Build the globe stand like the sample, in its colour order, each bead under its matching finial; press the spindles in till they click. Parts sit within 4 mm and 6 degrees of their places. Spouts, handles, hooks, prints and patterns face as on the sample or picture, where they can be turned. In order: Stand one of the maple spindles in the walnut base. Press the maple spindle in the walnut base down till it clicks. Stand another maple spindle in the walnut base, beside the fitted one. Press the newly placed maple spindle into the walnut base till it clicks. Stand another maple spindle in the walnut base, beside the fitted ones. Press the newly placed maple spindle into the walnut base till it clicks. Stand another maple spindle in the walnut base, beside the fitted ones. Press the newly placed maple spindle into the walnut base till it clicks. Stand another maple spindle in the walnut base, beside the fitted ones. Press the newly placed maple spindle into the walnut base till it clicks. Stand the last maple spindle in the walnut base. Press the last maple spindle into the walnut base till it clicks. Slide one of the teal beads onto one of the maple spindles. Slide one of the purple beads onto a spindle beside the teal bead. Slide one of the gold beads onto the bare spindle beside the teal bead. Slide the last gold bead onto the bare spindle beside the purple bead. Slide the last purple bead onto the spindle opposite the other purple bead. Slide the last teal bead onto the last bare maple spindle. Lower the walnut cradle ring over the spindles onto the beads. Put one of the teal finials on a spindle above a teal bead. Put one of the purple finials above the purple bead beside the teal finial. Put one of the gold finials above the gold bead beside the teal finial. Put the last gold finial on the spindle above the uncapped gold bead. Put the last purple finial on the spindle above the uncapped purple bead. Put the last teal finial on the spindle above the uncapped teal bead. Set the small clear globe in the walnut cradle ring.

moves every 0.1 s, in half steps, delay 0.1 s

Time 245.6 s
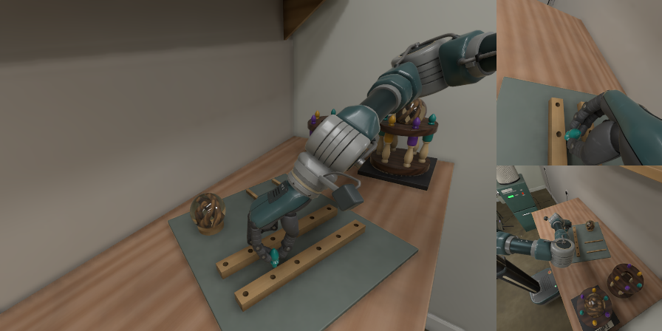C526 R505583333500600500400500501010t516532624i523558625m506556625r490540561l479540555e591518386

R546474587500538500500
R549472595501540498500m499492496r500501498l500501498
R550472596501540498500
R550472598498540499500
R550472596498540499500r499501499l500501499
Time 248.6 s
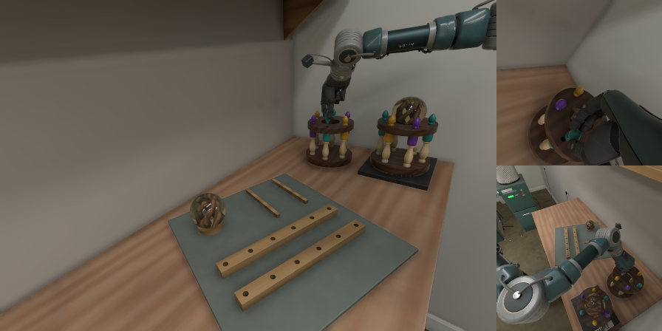C526 R563555450498600497509503600010t515532624i524557625m506555625r490543556l478542551e638500390

R500518496
R499514497
R500512496
R502512496
R502510496
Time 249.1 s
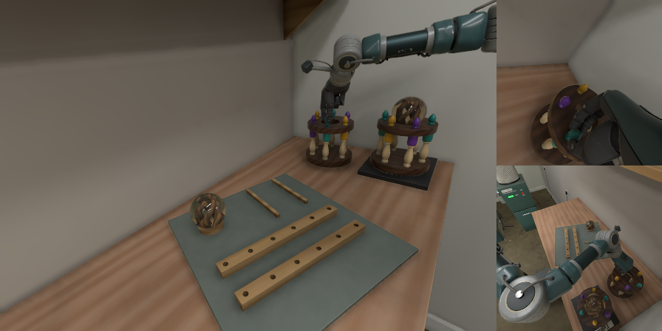C526 R563558450498600497508503600010t515532624i524557625m506555625r490543556l478542551e637501391

Rt500515495
Rt501518494i498493497m500491495
Rt501519493i498492497m500490495
hold
R502506496
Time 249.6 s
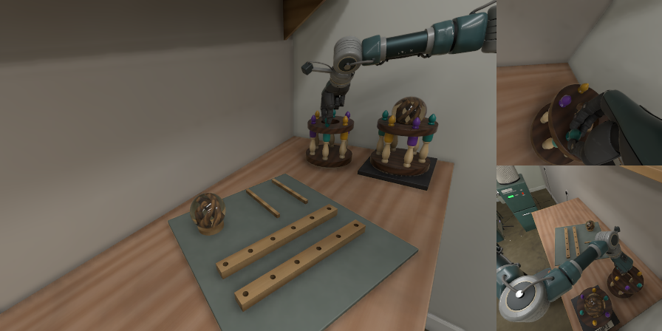C526 R563559450498600497508503600009t515532624i523557625m506555624r490543556l478542551e637501391

R502510496t501519494
R502514496
R502516496
R500516496
R502518496
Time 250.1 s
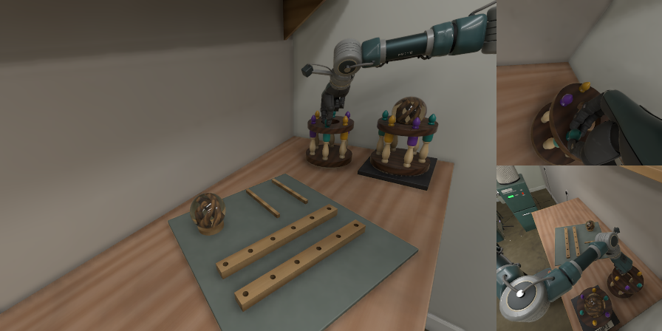C526 R563561450498600498508503600009t515532624i523557625m506555624r490543556l478542551e637501391

R502520496
hold
hold
R502516496497500497500t501510497i499496499m500495498
R502512496t500501500i500501500m500500501
R500508496t500499500m500501500
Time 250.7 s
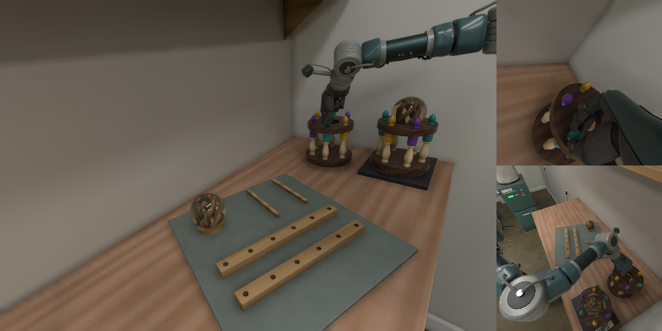C526 R563561450498600498508503600009t515531624i523557625m506554624r490543556l478542551e637502391

R500498496t500499500i500501500m500502500
R500474496t500499500i500502500m500503500
R499452493t500498500i500503500m500503500
R491432487t500492499i500510500m500513500r500499504l500499503
R479424479500498500500t501487500i500515501m500517501r500499503
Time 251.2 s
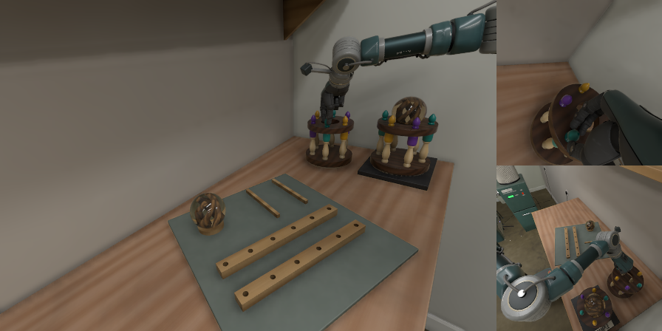C526 R563558450499600497509503600015t514529624i523560625m506558624r490543556l478542551e637501391

R455442464500490500500t501484500i500518501m500520501r500498506l501498506
R435472446500482500500t500483500i500518500m500519500r500499504
R418502434502478501500t500483500i500518500m500518500l500500503
R412516429502478501500t500482500i500518500m500518500r500500502l500500502
R409526425500478500500t500483499i500516500m500517500r500500502l500500502
